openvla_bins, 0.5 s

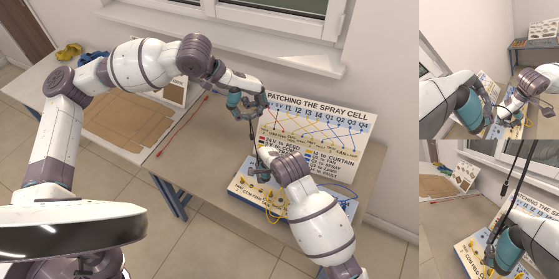R 177 122 1018, -12 61 79, 5 -79 61, 0, tips 24 45 134, 28 66 136, 9 55 88. L 120 -64 846, 19 77 61, -96 29 -5, 0, tips 24 -49 134, 28 -65 136, 9 -55 85. Base. Camera 1084, -14 -61 -78

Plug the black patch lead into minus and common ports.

143 92 64 128 128 128 1 128 128 128 128 128 128 128 128 123 98 133 165 127 123 121 0 128 128 128 128 128 128 128 128 128 128 128 128
